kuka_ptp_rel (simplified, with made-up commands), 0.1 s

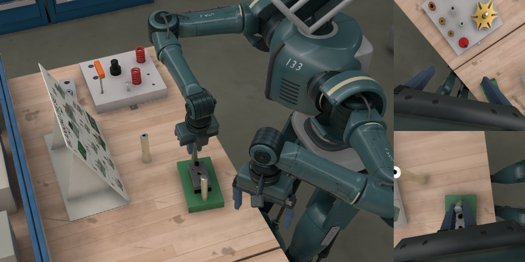R joints 92 13 -101 107 -91 96 1, 358 -44 93, 1 -28 -96, -100 -5 1, 17. L joints 99 82 -77 121 -76 108 -98, 338 360 244, -1 -2 -100, 66 -75 1, 110. Torso joints 426. Base. Camera 769 1204 1343, -24 -70 -67, -94 34 -3

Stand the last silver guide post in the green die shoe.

R: PTP_REL {A1 0.00, A2 0.08, A3 -0.03, A4 -0.08, A5 -0.04, A6 -0.03, A7 -0.16}
R: GRIP(30.0)
